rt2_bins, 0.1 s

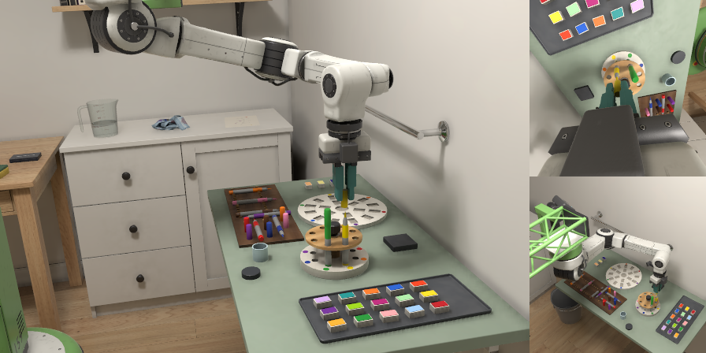R 738 -224 942, 0 0 -100, -100 9 0, 13. Base. Camera 402 -1223 1334, 16 93 -32, 98 -19 -5

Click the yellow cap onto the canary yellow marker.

0 128 128 128 128 128 128 254 128 128 128
